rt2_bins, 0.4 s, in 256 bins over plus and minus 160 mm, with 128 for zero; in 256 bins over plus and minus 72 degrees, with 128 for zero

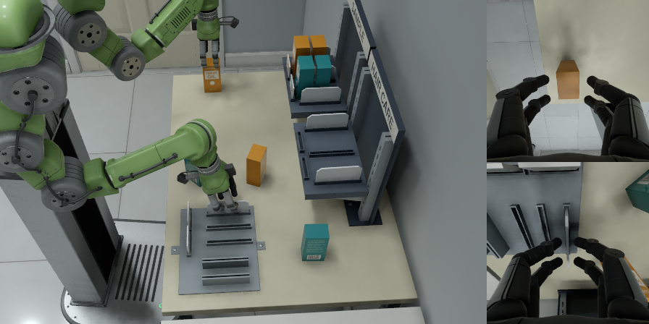R 398 -96 74, 25 4 -97, -13 99 0, 18, tips 18 -16 147, 18 17 146, -18 17 147, -18 -17 147. L 302 405 136, 0 0 -100, 7 -100 0, 57, tips 18 37 147, 18 -37 146, -18 -37 146, -18 36 147. Base. Camera 501 -847 1158, -5 63 -78, 100 7 -1

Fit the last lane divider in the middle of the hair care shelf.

0 128 127 117 127 128 128 246 128 132 128 128 126 128 128 124 128 128 132 128 128 128 128 128 128 128 138 128 128 128 128 128 128 128 128 128 128 128 128 128 128 128
